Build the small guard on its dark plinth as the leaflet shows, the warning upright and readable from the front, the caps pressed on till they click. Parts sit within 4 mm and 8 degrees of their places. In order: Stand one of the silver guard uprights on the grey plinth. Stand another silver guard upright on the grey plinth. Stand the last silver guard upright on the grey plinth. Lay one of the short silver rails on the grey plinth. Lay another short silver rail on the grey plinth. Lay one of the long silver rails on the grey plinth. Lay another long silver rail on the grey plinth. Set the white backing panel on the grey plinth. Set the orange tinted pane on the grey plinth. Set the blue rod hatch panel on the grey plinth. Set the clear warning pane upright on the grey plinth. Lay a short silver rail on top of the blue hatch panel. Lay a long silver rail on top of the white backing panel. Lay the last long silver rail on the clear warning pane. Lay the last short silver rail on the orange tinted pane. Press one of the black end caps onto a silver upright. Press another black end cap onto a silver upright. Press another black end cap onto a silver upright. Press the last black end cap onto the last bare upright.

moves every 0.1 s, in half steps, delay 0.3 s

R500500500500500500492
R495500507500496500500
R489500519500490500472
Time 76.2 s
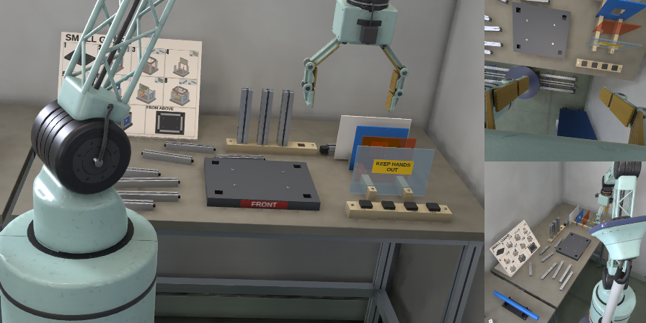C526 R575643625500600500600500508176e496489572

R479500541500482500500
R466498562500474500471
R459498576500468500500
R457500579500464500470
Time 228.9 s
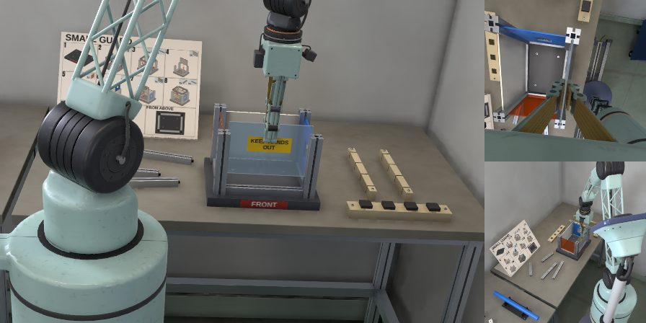C526 R534674646500600499508499400003e492493594

R500516500
R500510500
R500504500
hold
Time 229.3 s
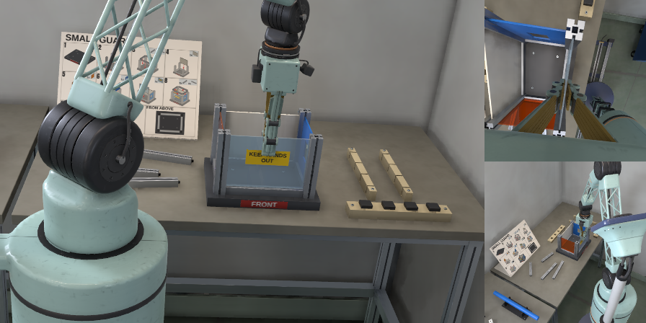C526 R533682646500600500508500400003e496497598

hold
R500504500500500500518
hold
hold
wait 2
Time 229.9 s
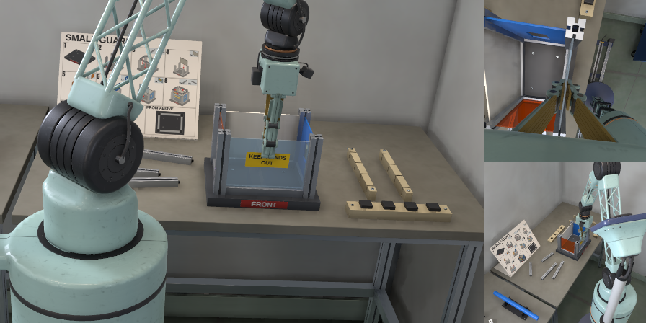C526 R533683646500600500508500400003e496497599

hold
hold
hold
R500484500
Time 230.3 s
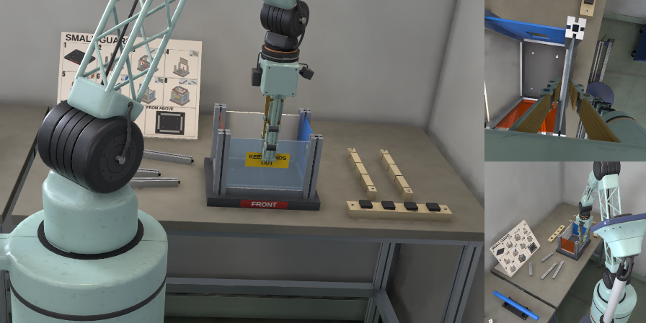C526 R534684646500600500508500400024e496497599

R500464500
R497438500
R492426504500500500500
R479432517500502500500
R461452531500504500503
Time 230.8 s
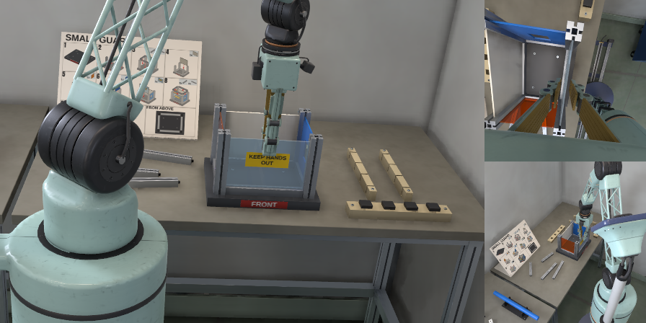C526 R533678646500600500508500400024e494495597

R441474549499506502500
R423484558499508502504
R416490568499508502500
R413490569500508503500
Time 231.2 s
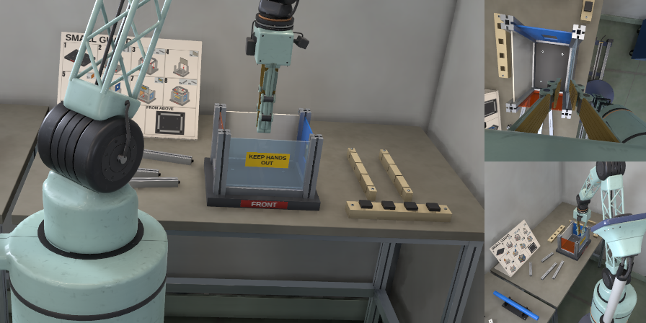C526 R527665651501600500506500400025e485489589

R414492567502508504500
R413496566502508504500
R414500567502508504500
R417508566502508504500
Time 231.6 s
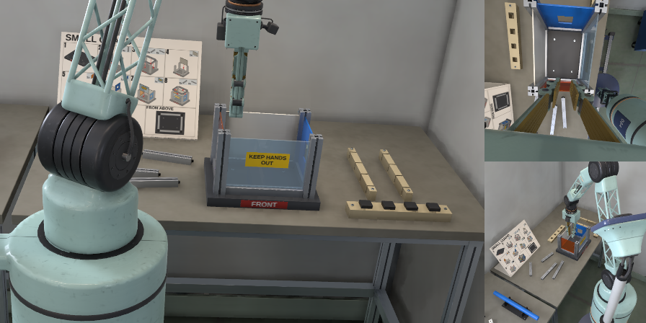C526 R509663665502600499500499400028e475489595

R423528561502508504500
R431550554504508505500
R441574546504506505500
R447584541505504503500
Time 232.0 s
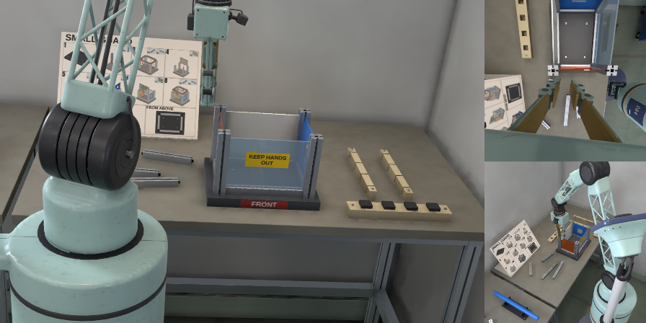C526 R491663679502600498494499400028e467491602

R450590540505504503500
R451588539503506502500
R452586537503506502500
R457580533503504502500
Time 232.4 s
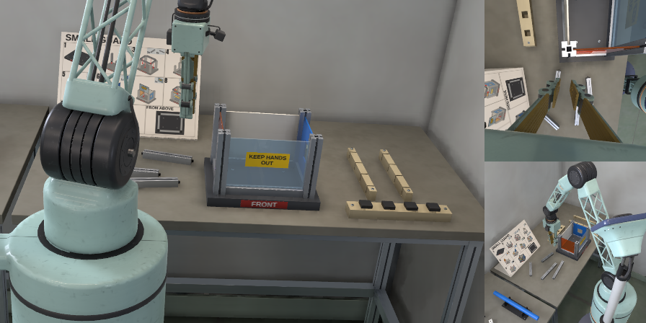C526 R478679688501600498490499401028e463499618

R470566523
R484550513
R495532504
R499520502
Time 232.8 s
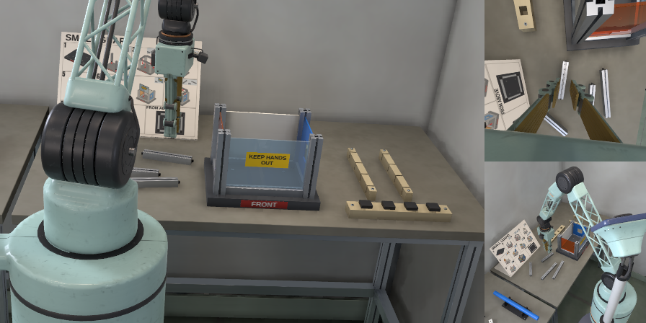C526 R469697695501600498486498401028e460510635

hold
hold
hold
R498512499
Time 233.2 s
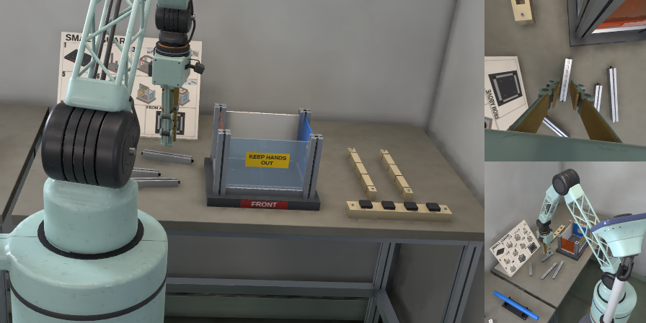C526 R467703697501600499486499401028e459515641

R498524499
R498536499
R498540499
R500538500
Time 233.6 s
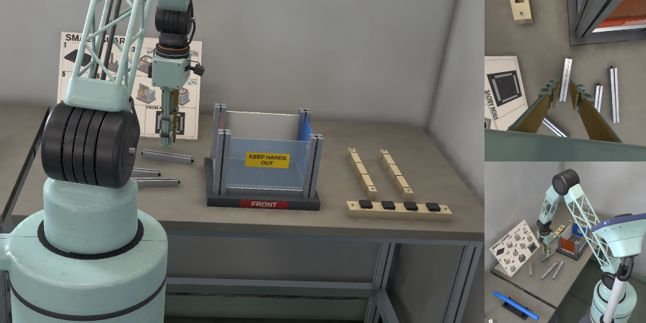C526 R467705696500600499486500401028e460515641

R500528500
R500516500
R500512500
hold
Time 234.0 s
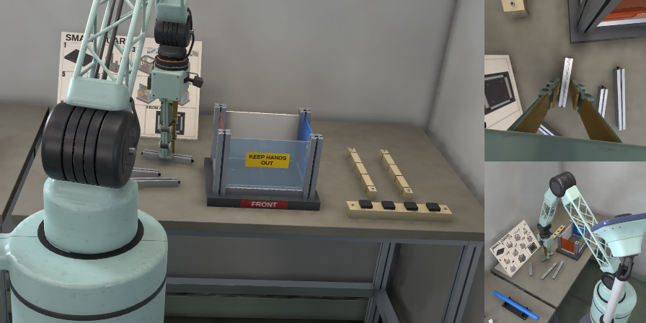C526 R467713696500600499486499401028e460521647

hold
hold
R500500500500500500472
hold
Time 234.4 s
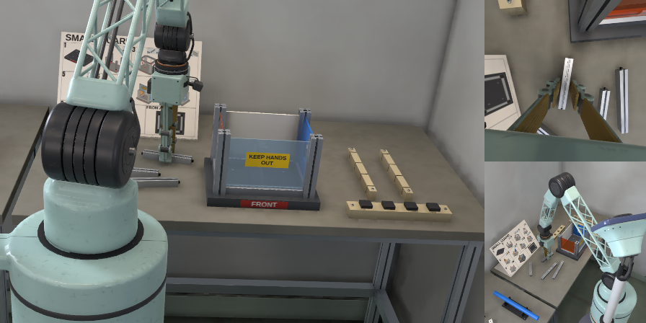C526 R467715696500600499486500401028e460523649

hold
hold
hold
hold
hold
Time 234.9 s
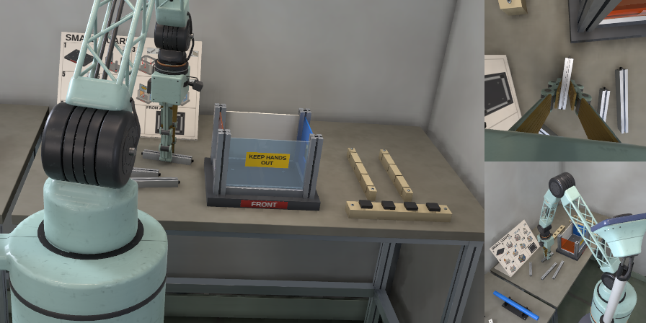C526 R467715696500600499486500401019e460522649

hold
R500484500
R500462500500502500500
R504430498
R510408497500504500500
R513394495499506502500
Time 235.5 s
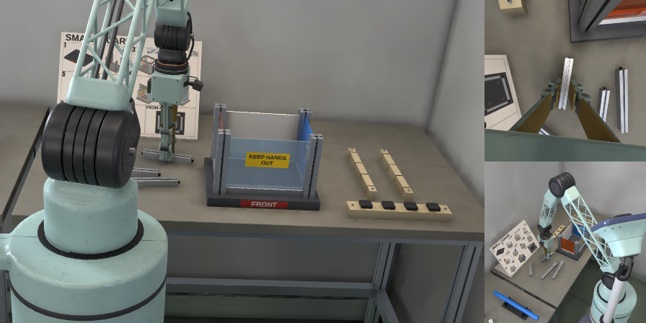C526 R467714696500600500486500401019e460522648

R512394496
R514396498497504500500
R515394496496506499500
R518400495498508499500
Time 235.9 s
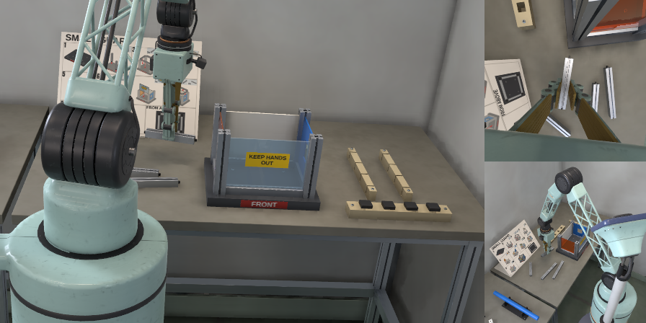C526 R469695696500600501483501401019e460510634

R523410494498510499500
R540434489497516500500
R558458484497524500500
R575480480498532499500
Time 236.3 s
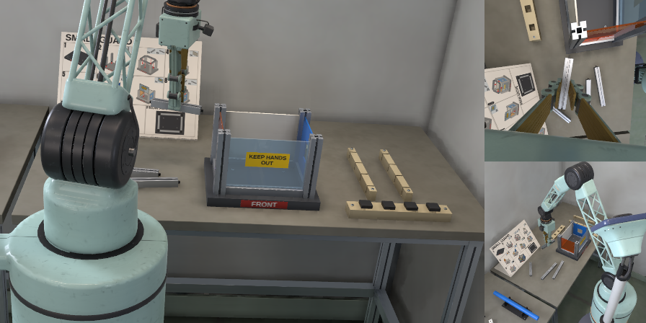C526 R472673695500600501479501402019e459498618

R586490475497536498500
R592498474498536496500
R592500474498536496500
R590498473498538496500
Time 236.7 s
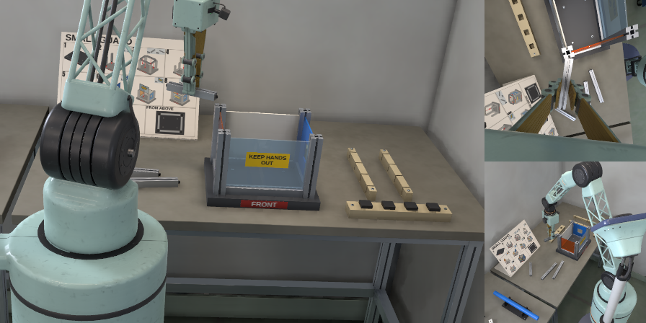C526 R484662692500600500463500407019e464494610

R592498474496538495500
R592498474496536495500
R590498475496536495500
R592496474498538496500
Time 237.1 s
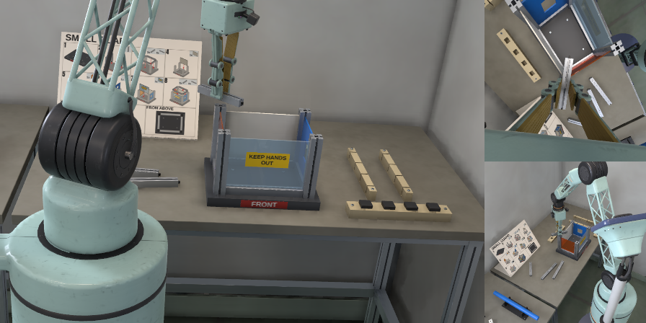C526 R503661686499600500438499421019e473495607

R592496474498538496500
R592498474498536496500
R590500475496536495500
R590498475496536495500
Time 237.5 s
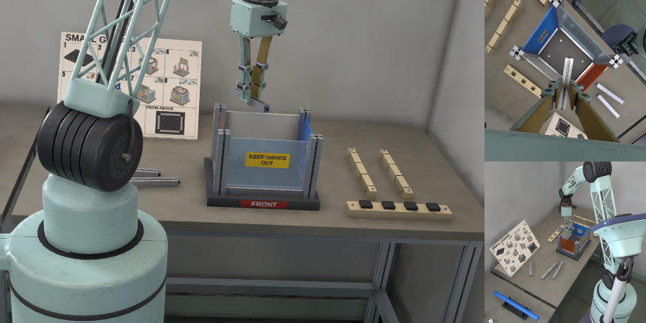C526 R523660681500600498419498441019e483496606

R590496473498536496500
R586498475498534496500
R577502478498532496500
R556512486498524496500
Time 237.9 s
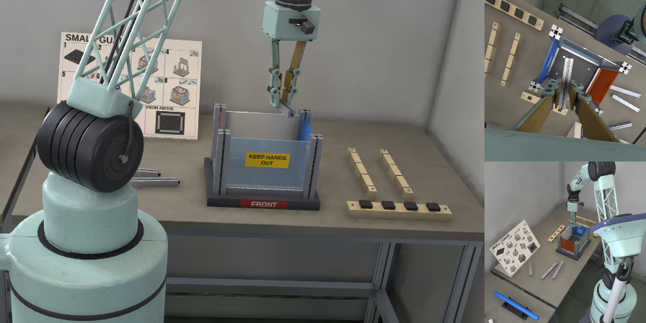C526 R542660675499600496406498466019e493498604

R534520490498514496500
R515522496
R503516500
hold
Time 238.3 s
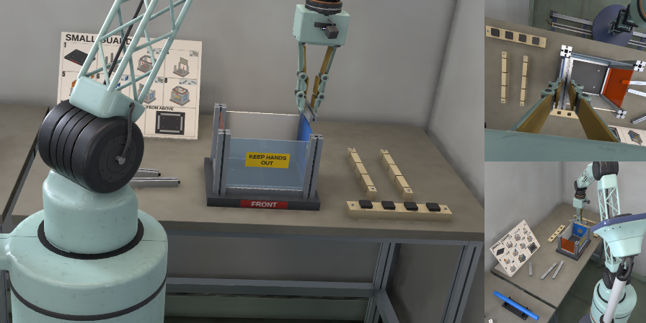C526 R559660670498600496401498489019e502501603

hold
hold
hold
hold
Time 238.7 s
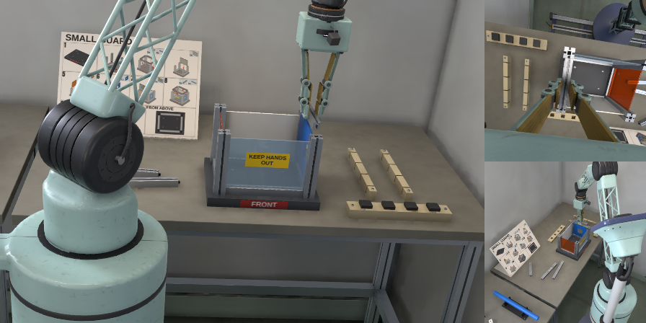C526 R560664670500600495400499491019e503503605

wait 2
R501504498500502500500
R501508498
R500510500
R500508500
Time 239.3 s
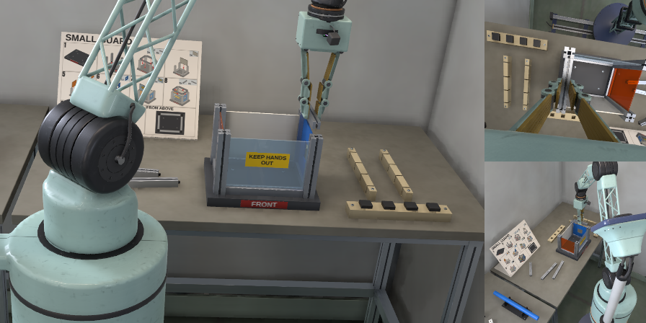C526 R560663670500600495400499491019e503503605

R500504503
R500504503
hold
R500502503503500500500
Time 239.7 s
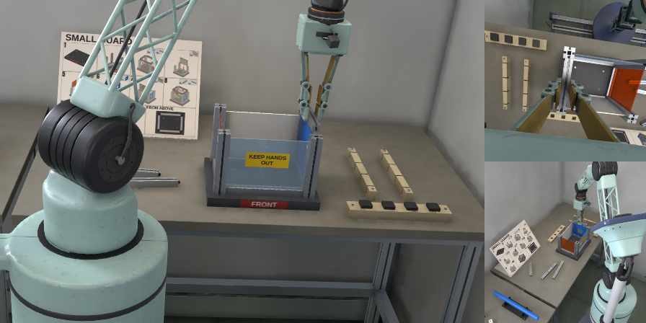C526 R561665670500600495400499492019e504503606

R499502502504500501500
R500506500504500501500
R500508497504500501500
R500510497504500501500
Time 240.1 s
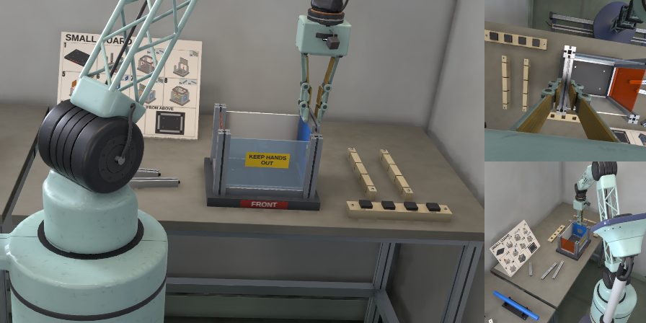C526 R561666670500600495400499492019e504504606

R500512497504500501500
R501514498
R500516500
R500514500
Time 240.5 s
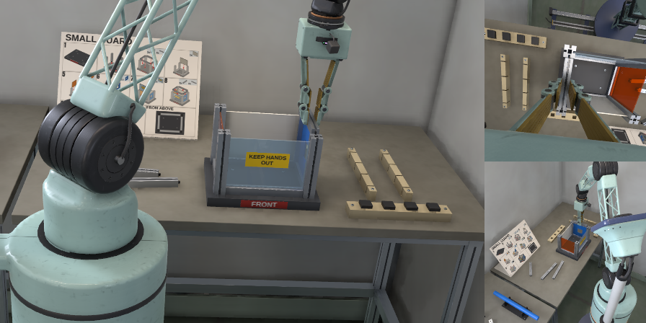C526 R561668670499600499400499492019e505503605

R500510500
hold
hold
R498504499500500500511
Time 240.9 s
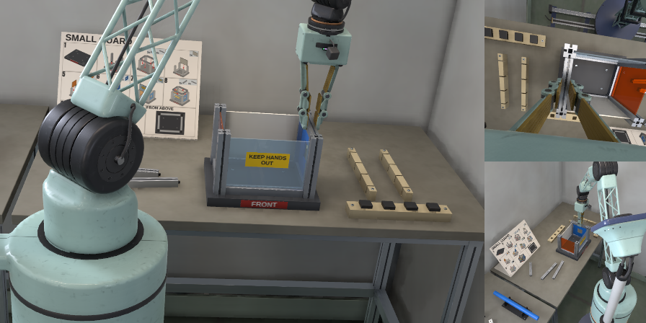C526 R561671670499600500400499492019e506504606

hold
hold
hold
hold
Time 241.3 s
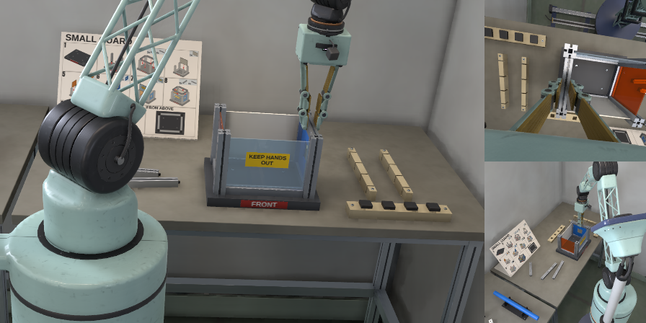C526 R561671670499600500400499492023e506504606

hold
R500484500
R500466500
R491452499500496500500
R480454498500492500500
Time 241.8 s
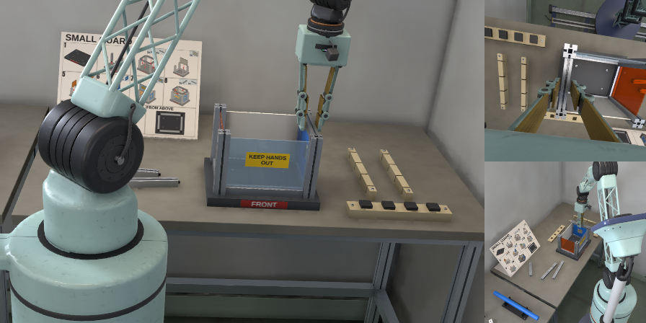C526 R561671670499600500400499492030e506505606

R457470495500482500500
R440490492500472500500
R425502492500466500500
R419506490499464502500
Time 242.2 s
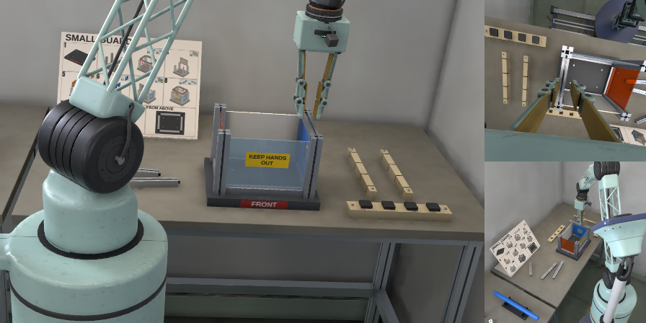C526 R557662669500600500401500487030e502500602

R418506489499464502500
R419508490499464502500
R419506490498464503500
R419508490498464503500
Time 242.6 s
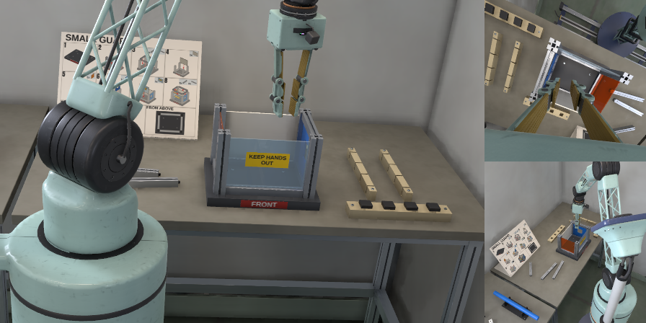C526 R541662667501600500407501462030e493496599

R418508489499462504500
R418506489500464503500
R419508490500464503500
R419508490499462504500
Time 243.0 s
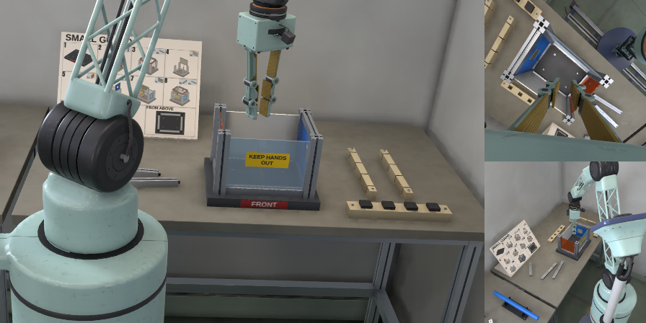C526 R523664665501600499421501438030e483492597

R419510490499464504500
R419514490499464504500
R418522489498464503500
R418528489499464504500
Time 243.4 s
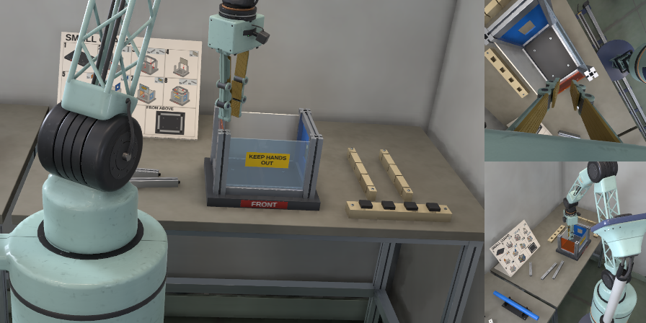C526 R506666662502600500442501419030e474489596

R418536491499464504500
R419546490499464504500
R419558490499464504500
R419566490500464503500
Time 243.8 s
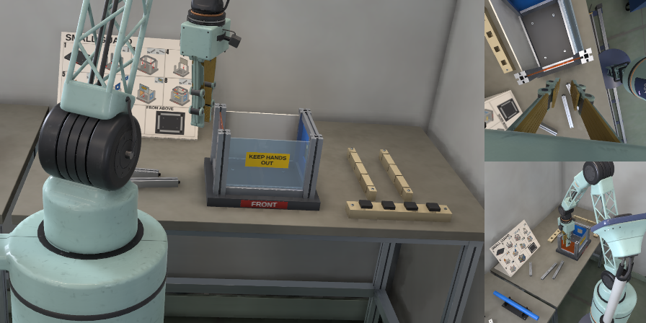C526 R488671660502600500466500406030e467489597

R419568490500464503500
R420568488501464506500
R428566491501466506500
R437562492502472504500
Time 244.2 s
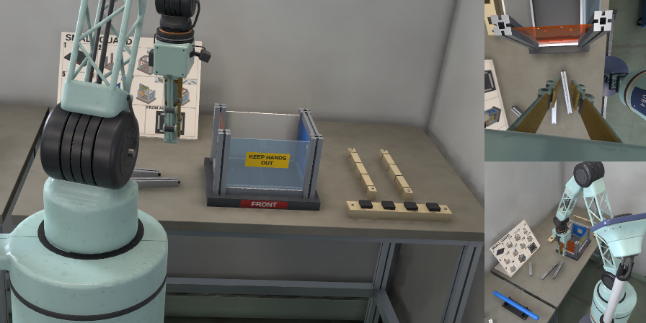C526 R470684658502600499494499400030e460492606

R455552495500482503500
R475542497500490503500
R491530499
R497518498
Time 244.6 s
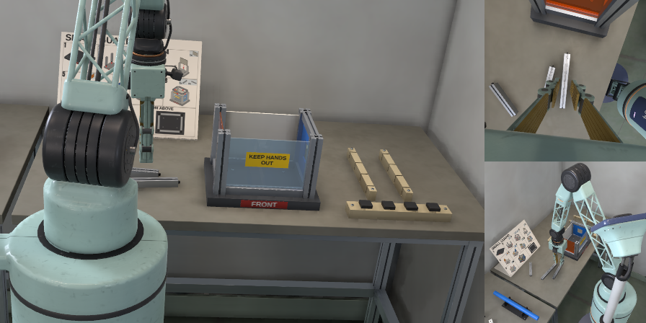C526 R455698656502600500517499401030e452499620

R500506500500500503500
R500502500
hold
hold
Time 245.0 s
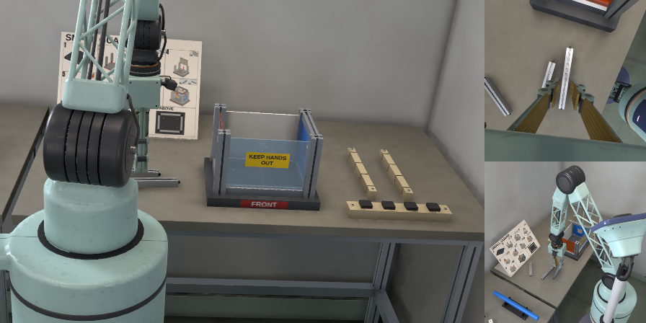C526 R453703655501600500520500402030e450504627

R500510500
R500522500
R500536500
R500540500
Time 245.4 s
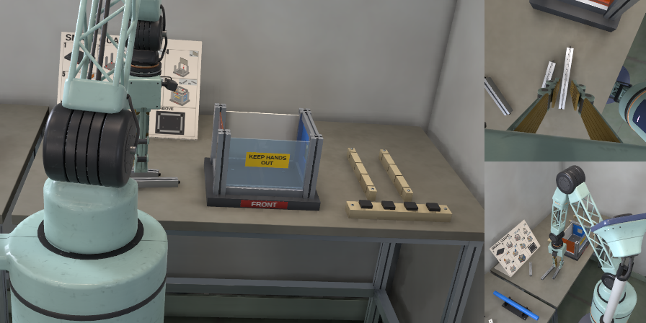C526 R453703655501600500520500402030e451504627

R500536500
R500528500
R500518500
R500512500
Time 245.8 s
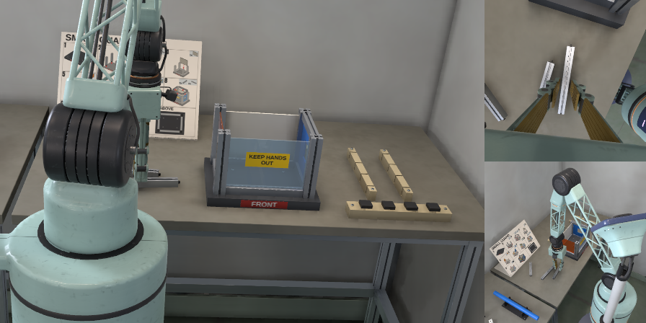C526 R453711655501600499520499402030e451509635

hold
hold
hold
R500500500500500500470
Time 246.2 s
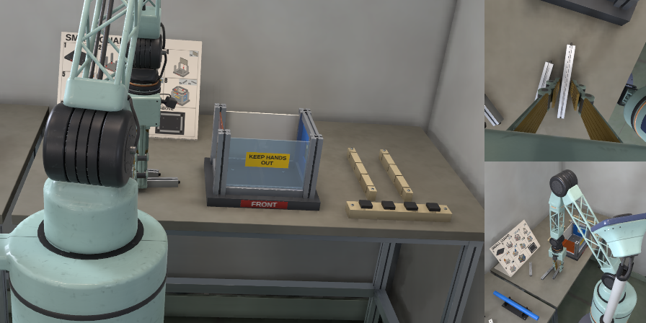C526 R453715655501600500520500402030e452513639

hold
hold
hold
hold
hold
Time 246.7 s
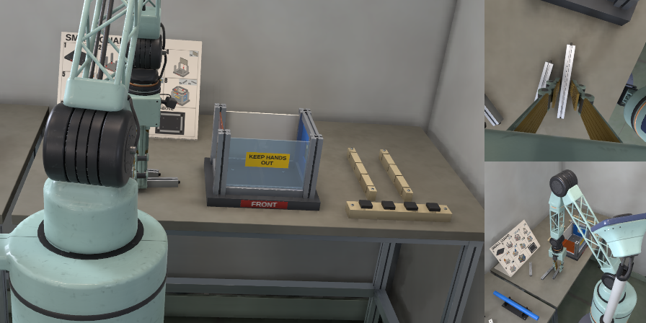C526 R453715655501600500520500402025e452513639

hold
hold
R502484501
R503464502
R512436504
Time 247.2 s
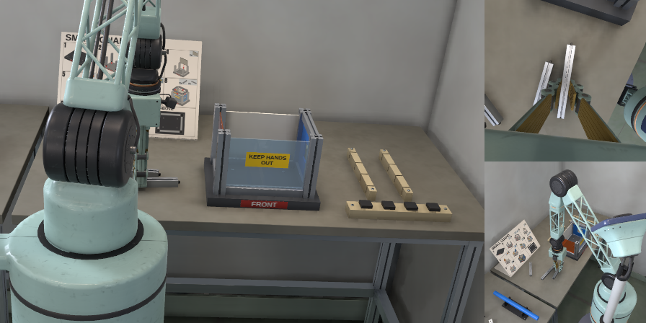C526 R453715655501600500520500402019e452513639

R523418509
R532406513
R539406518500502500500
R541406519
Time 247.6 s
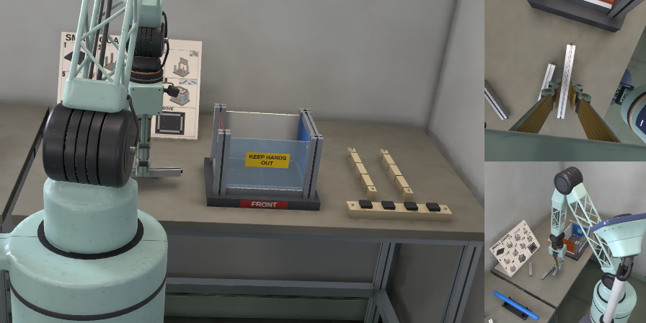C526 R455705656501600500520500402019e452507631

R542406517498502499500
R543406518498502499500
R549412520
R560432525500504497500
